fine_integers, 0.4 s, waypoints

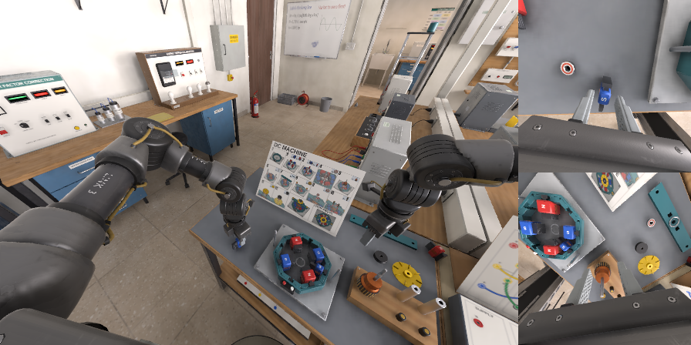R 462 -259 214, 1 0 -100, 65 -76 0, 46. L 462 162 59, 0 0 -100, -63 -78 0, 37. Base. Camera 134 16 692, 75 15 -65, 19 -98 0
46185,-25891,21399,-29464,-10889,-96,4567,46233,16168,5919,-29620,10463,8,3749,0,0,0

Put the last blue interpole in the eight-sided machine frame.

46183,-25841,21372,-29465,-10890,-88,4538,46228,16200,4574,-29619,10459,-12,3749,1,0,2
